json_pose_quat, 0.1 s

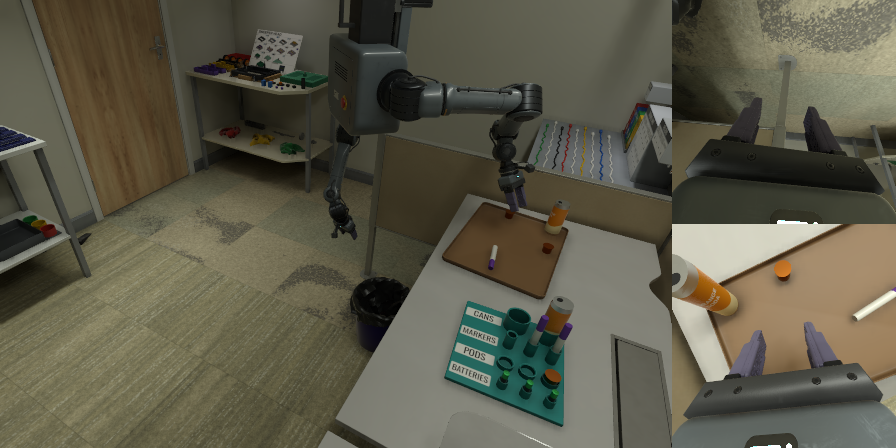R 537 -284 842, 21 -51 -84, -91 -41 2, 55. L 69 224 441, 42 28 -87, -56 83 0, 60. Base. Camera -517 -1295 1581, 27 79 -56, 96 -29 4
{"right": {"position": [0.537, -0.284, 0.842], "rotation": [0.165, 0.806, -0.519, 0.234], "gripper": 0.055}, "left": {"position": [0.069, 0.224, 0.441], "rotation": [0.248, -0.281, 0.924, 0.074], "gripper": 0.060}, "base": [0.000, 0.000, 0.000]}

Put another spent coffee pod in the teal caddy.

{"right": {"position": [0.571, -0.243, 0.840], "rotation": [0.149, 0.819, -0.504, 0.230]}}
